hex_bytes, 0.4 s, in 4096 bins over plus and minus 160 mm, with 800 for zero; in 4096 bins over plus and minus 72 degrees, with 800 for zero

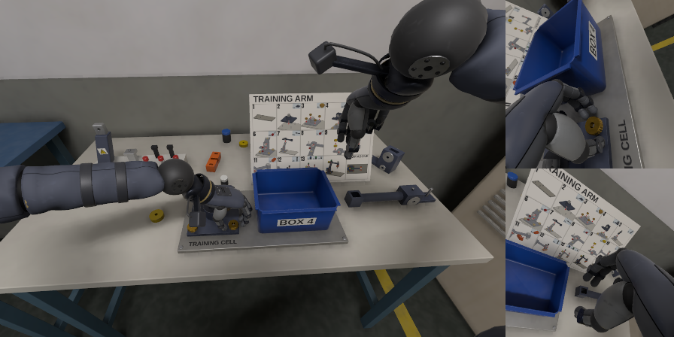R 186 232 349, 0 100 0, 21 0 98, 38, tips 15 20 124, 23 73 125, 6 73 125, -10 40 66, -21 39 59. L -52 482 342, 1 100 0, -92 0 -40, 35, tips 16 -22 124, 24 -71 126, 6 -72 125, -10 -40 61, -22 -40 55. Base. Head -13 40. Camera 523, 0 64 76, 100 0 0

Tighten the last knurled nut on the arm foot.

8008008008008008009978008008008008008008008008008008008008008008007FF7FF8017FA7FC683A208008008008008008008008008008018078187FA800810800800800800800
